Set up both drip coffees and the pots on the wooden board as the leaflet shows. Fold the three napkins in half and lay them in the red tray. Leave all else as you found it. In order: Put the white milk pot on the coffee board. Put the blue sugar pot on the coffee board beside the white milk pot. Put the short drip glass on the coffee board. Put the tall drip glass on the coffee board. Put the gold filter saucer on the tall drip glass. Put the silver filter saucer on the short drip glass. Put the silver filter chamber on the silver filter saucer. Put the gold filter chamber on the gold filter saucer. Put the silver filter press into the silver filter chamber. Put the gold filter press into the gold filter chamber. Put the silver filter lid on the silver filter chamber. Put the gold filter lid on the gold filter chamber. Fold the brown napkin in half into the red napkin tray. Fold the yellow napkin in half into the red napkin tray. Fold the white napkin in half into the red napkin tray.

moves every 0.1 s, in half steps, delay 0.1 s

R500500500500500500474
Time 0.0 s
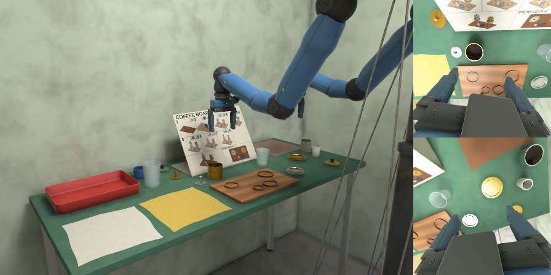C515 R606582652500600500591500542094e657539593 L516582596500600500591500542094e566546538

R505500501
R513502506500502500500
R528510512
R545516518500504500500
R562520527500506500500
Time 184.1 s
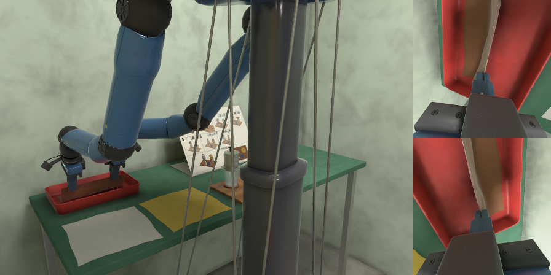C515 R405623561481594528443466575002e492552526 L372623536480594528556534425002e439559464

R512520484 L512520481
R513520483 L512520481
R513522483 L512520484
R512520484 L513520486
R511516487 L509516488
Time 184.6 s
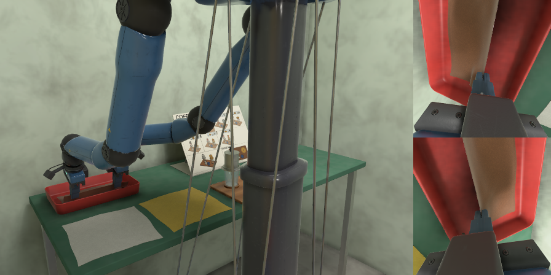C515 R408629557481594528443466575002e495555523 L375629532481594528556534425002e442561460

R508512491 L507512489
R506508494 L505508493
R504504495 L502504496
hold
R500500500
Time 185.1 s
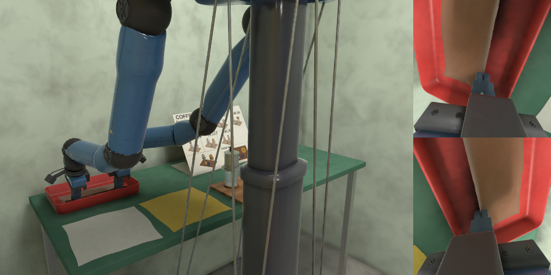C515 R410632554481594528443466575002e497556522 L377632530481594528556534425002e444562458

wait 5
R503498501
hold
hold
hold
R500500500501500502520 L500500500500500500520
hold
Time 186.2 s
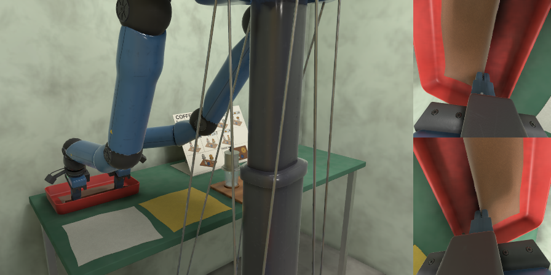C515 R410632555481594528443466575002e497556522 L377632530481594528556534425002e444562458

hold
hold
hold
hold
hold
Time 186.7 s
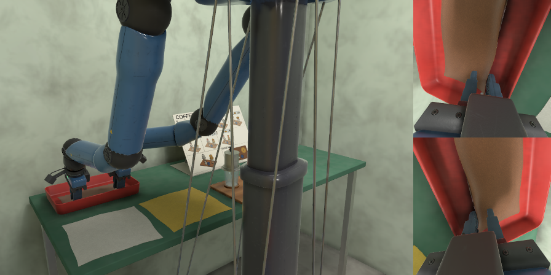C515 R410632555480594528444465575022e497556522 L377632530481594528556534425022e444562458

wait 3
R502496499 L501496497
R503492498499500498500 L502492496
R504484495 L504482495
R507472492 L507472492499500498500
R509464488499500498500 L509464488
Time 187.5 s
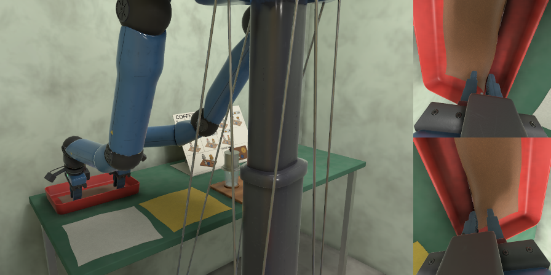C515 R410629554480594528443466575022e498557522 L377629529481594528556534425022e445563457

R511462487497500499500 L511462487497500499500
R512460484497500499500 L513462486497500499500
R513464483 L513462483
R512468484499500498500 L512466481499500498500
R512474484 L510474485
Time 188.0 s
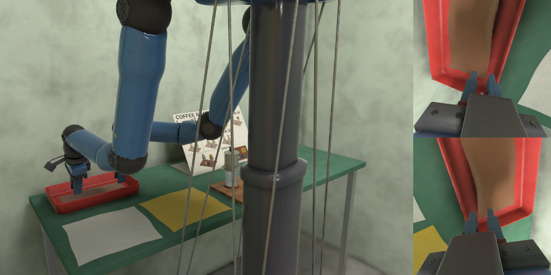C515 R414619550481595526443468576022e503559520 L381619525481595527557533424022e448564453

R509480488499500498500 L509482488497500499500
R505488493 L507488492
R501494497 L503494498
R502498499 L500498500
hold
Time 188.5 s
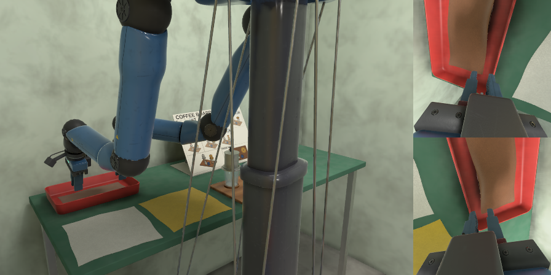C515 R415615548482595526443469576022e505560519 L383615523482595525557531424022e450565452

L500498500
hold
R502500499500500500528 L503500501500500500528
R506500499 L508500498499500498500
R517500497497500499500 L519500496
R529500495496500498500 L530502496496500498500
R543502494496500498500 L543504494
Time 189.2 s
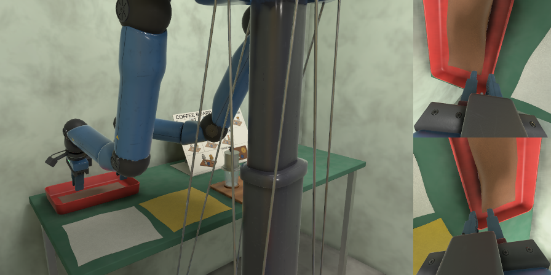C515 R417615547482595525443469576023e506561519 L384615522483595525557531424024e451565451

R553504492495500496500 L553502492495500496500
R564504491493500495500 L566502490493500495500
R572504489493500495500 L573504490493500495500
R576506488493500495500 L577506490493500495500
R576506488493500495500 L579504489493500495500
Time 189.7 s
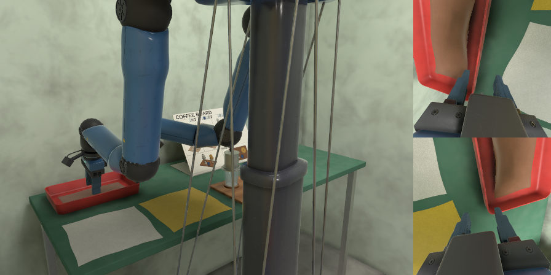C515 R432616545486597520442476577050e519565518 L400616520486597520558524422050e458567447

R576506488492500493500 L579504489492500493500
R576506488492500493500 L578506487493500492500
R578504487493500495500 L579506489494500494500
R578504487493500495500 L579504489493500495500
R576506488492500493500 L577504490492500493500
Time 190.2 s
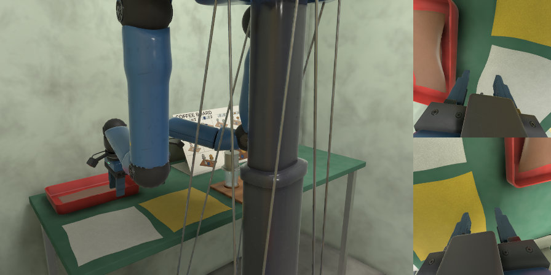C515 R454618542491599512440484579050e536568514 L422618517491599513559516421050e465568440

R576506488493500492500 L577504490492500493500
R578506487493500492500 L579506489492500493500
R578506487492500493500 L579506489492500493500
R575510489493500495500 L576508488492500493500
R572518489493500495500 L575516489493500492500
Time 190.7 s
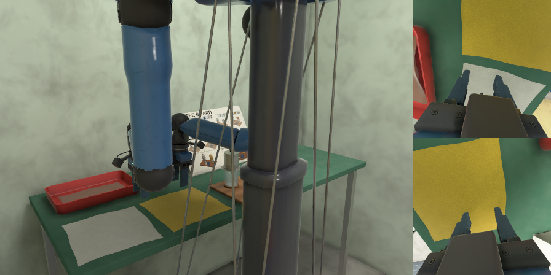C515 R475619539496600505440494580050e552568509 L443619515496600505560506420050e467568435

R563528489493500495500 L566526490494500494500
R549538493495500496500 L551536492495500496500
R532542495 L535542496
R520542498 L520544498
R509536499 L511538498
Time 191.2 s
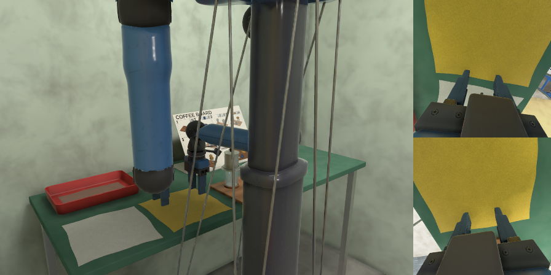C515 R490626536500600500440500580050e563565503 L459626512500600500560500420050e468568433

R504530500 L506530499
R504522500 L504522500
R503514501 L502514499
R502506499 L500508500
R500502500
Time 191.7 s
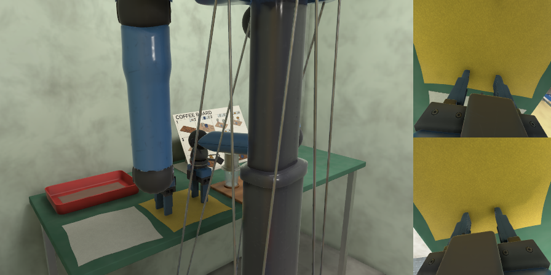C515 R492635536500600500440500580050e564565503 L461635512500600500560500420050e468568433

hold
hold
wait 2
R500502500 L500502500
R500506500 L500504500
R500506500 L500504500
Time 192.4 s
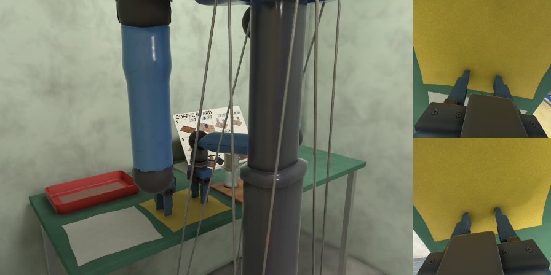C515 R492635536500600500440500580050e564565503 L461635512500600500560500420050e468568433

R500506500 L500504500
L500504500
L500504500
L500506500
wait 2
R500506500500500500492 L500504500500500500492
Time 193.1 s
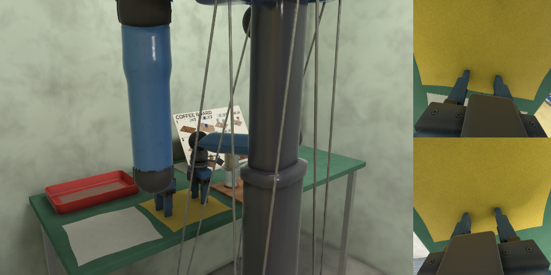C515 R492636536500600500440500580050e563565503 L461636512500600500560500420050e468568433

hold
hold
R500506500500500500492
R500504500 L500506500500500500492
R500504500500500500492
R500506500 L498504501500500500492
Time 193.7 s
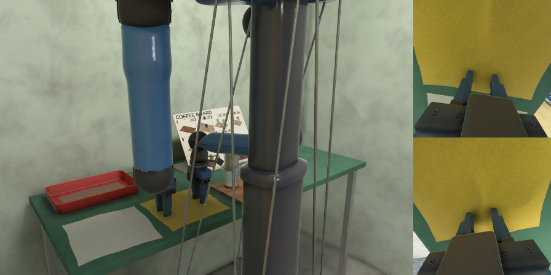C515 R492636536500600500440500580038e563565503 L461636512500600500560500420036e468568433

R500506500500500500492
L500504500500500500492
R500506500500500500492
L500506500500500500492
R501504502500500500493
